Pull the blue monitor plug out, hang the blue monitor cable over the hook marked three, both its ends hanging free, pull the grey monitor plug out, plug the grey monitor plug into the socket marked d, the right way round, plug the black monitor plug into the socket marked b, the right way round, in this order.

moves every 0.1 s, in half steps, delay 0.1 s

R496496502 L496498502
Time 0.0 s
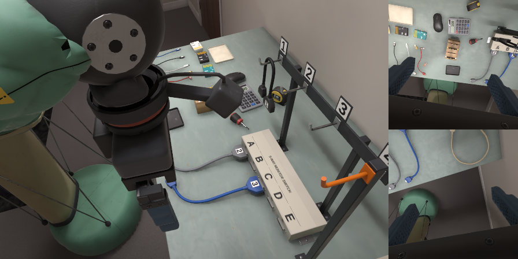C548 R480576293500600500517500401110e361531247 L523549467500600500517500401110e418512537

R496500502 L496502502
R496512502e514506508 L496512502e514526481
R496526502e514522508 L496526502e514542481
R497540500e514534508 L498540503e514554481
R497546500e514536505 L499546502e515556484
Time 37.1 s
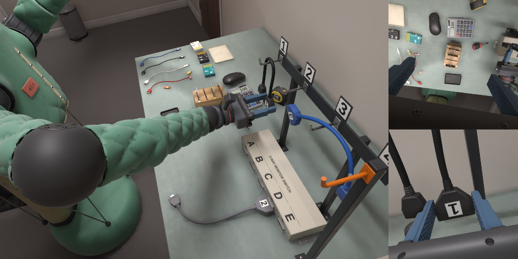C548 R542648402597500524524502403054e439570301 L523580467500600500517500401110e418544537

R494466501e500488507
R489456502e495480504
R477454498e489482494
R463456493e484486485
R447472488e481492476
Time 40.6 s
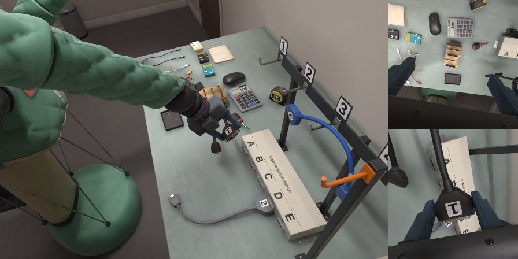C548 R508651376557582507578443525054e409518309 L523580467500600500517500401110e418544537

R501520488488466509500e523538475
R500522490488466509500e524552461
R500520490487466510500e523564449
R500520490487464510500e522578439
R500518490490466510500e522588434
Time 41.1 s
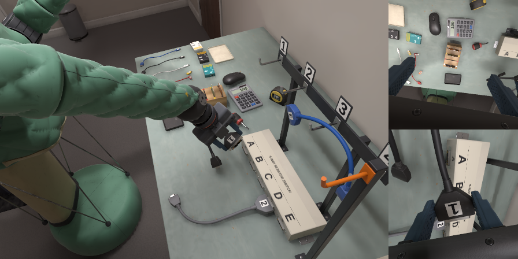C548 R509658372546588512571455555054e411531295 L523580467500600500517500401110e418544537

R497518490490466510500e523598435
R498518489488466509500e523582455
R500520487487464510500e525560479
R501518488487464510500e528542496
R500518490488466509500
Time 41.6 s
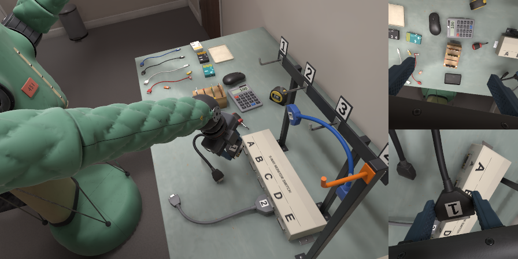C548 R510664369532593516552469580054e414548283 L523580467500600500517500401110e418544537

R498518489488466509500
R500520487489466512500
R501518486489466512500
R500518487487466510500
R500518487487466510500
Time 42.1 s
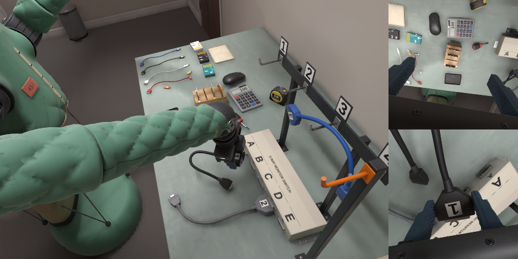C548 R510670365518597514525482595054e418555283 L523580467500600500517500401110e418544537

R500518487488466509500
R500520487488466509500
R500522490487466510500
R496526495487466510500
R496528502488470509500
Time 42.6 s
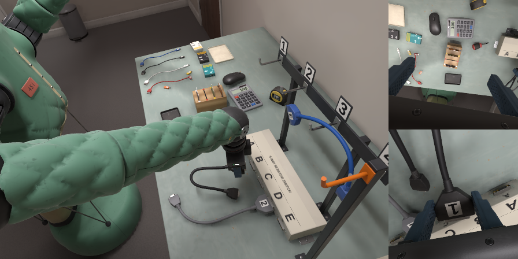C548 R511677361505600506494494600054e424559287 L523580467500600500517500401110e418544537

R494532508492476507500
R494534515494484505500
R495534521496490502500
R495530521
R495524516
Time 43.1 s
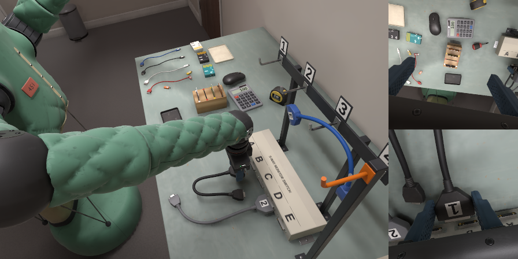C548 R510688365500600500477500597054e431563293 L523580467500600500517500401110e418544537

R497516510
R498508503
hold
hold
hold
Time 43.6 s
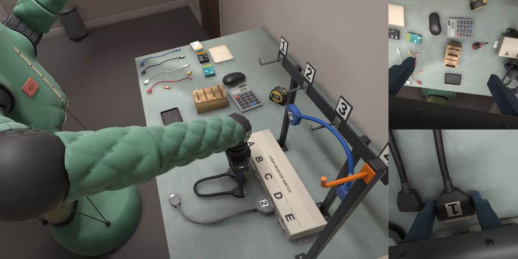C548 R510691366500600501477499597054e432564294 L523580467500600500517500401110e418543537

R498496503
hold
R498496503
hold
hold
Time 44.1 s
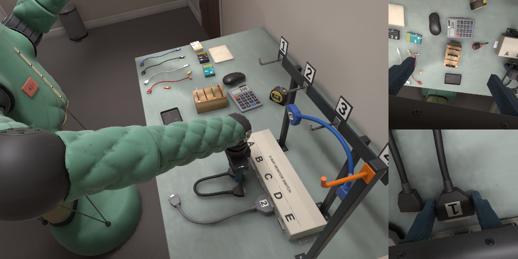C548 R510691367500600501477499597054e432564294 L523580467500600500517500401110e418544537

hold
R502494504
R509494504
R514496505499498502500
R518496506
R520496507498498499500
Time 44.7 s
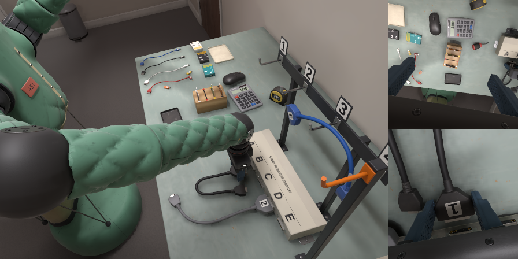C548 R512691367499600500476500597054e434565296 L523580467500600500517500401110e418544537

R518494506
R514494505
R510494503
R509496504
R511496506
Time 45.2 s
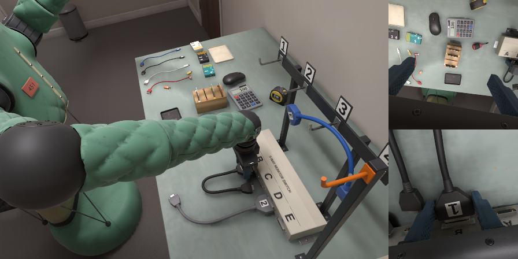C548 R517691368500600500476500597054e436566299 L523580467500600500517500401110e418543537

R512496507
R517496508
R520496507
R518496506
R515496506
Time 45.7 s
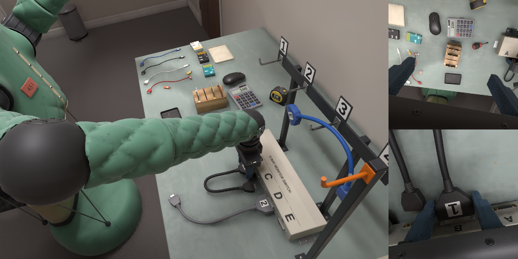C548 R519691369498600499476500597054e438567300 L523580467500600500517500401110e418544537

R514496505 L499498502
R509496504
R503496502e507504510
R498496503
R493496502
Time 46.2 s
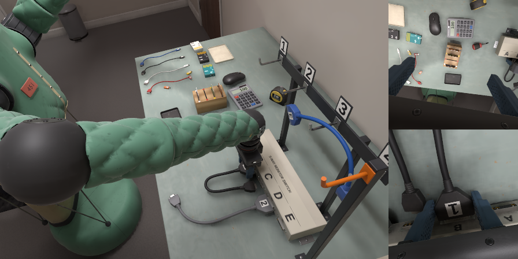C548 R519691369499600499476500597054e437566301 L524581467500600500517500401110e418544537

R493496502 L494494501
hold
hold
L495496504
R493496502500498500510
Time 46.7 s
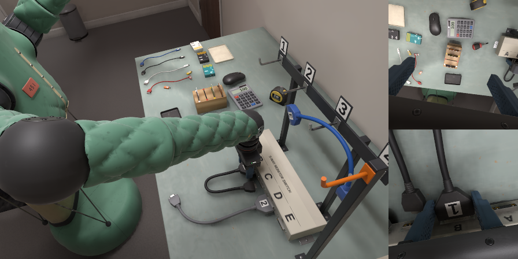C548 R519691369500600500476500597054e437565300 L523580467500600500517500401110e418544537

R493496502500498503508
R495496504500500503500
R499496502 L497498500
R502498501
hold
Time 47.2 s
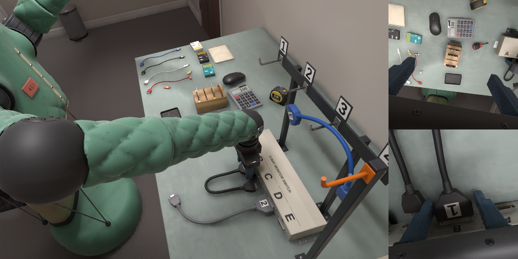C548 R518691369499600500476500597062e437566300 L523580467500600500517500401110e418544537

R499496502
R494490501
R490484500498500499503
R481474496
R470462493500500500509
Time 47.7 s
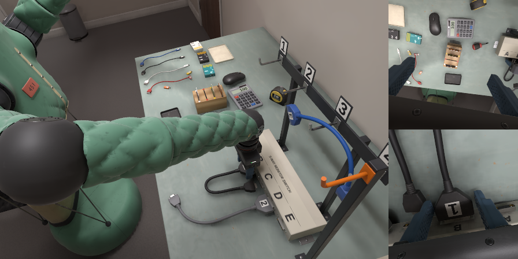C548 R517689369499600499476501597063e435564299 L523580467500600500517500401110e418544537

R454454491
R442446487500500500510
R432442484
R429442485500500500507
R434448486
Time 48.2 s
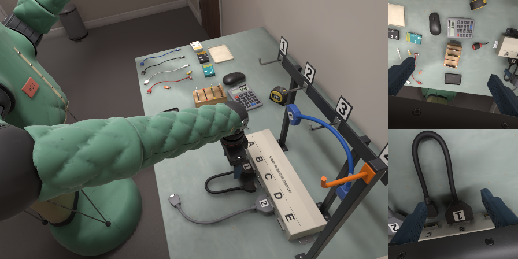C548 R503676365500600500475500597088e422556287 L523580467500600500517500401110e418544537

R444458488
R460470493
R478482496
R487490498
R494494501500500500503
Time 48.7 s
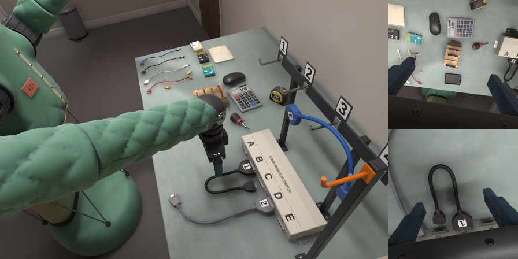C548 R493669362500600500476500597088e415554281 L523580467500600500517500401110e418544537

hold
hold
R497496500
hold
hold
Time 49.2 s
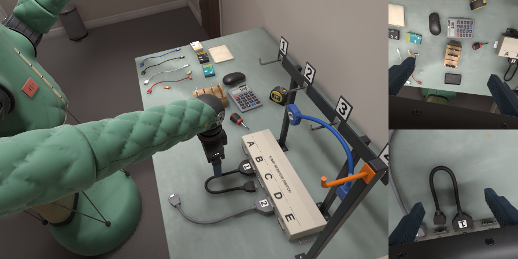C548 R492669362500600500476500597091e415554281 L523580467500600500517500401110e418544537

hold
hold
hold
hold
hold
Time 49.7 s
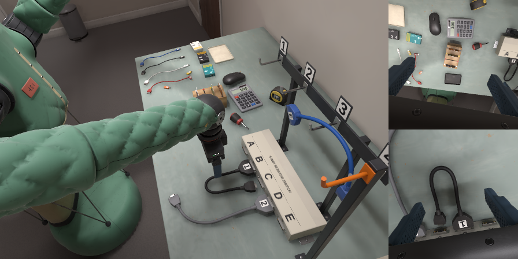C548 R493669362500600500476500597091e415554281 L523580467500600500517500401110e418544537

done
